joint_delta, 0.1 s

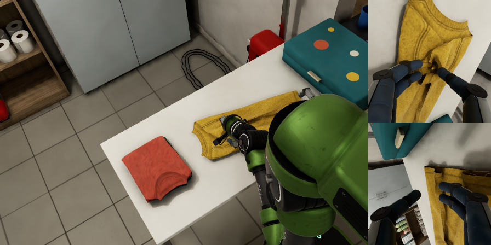R joints -26 -30 111 -108 -42 -69, 459 -195 67, 80 -18 -58, -55 17 -82, 30, tips 0 -24 145, 12 24 147, -12 23 147. L joints -22 -16 117 -27 -40 -145, 498 98 65, 43 -10 -90, 90 3 43, 25, tips 0 21 145, 12 -20 146, -12 -21 146. Torso joints 632. Base. Camera -92 488 1136, 55 -22 -81, -51 -85 -12

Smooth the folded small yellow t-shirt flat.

R500500500500500500501t500500501i500500500m500501501 L507544488560413430501t500500500i500500500m500500500 B500500500
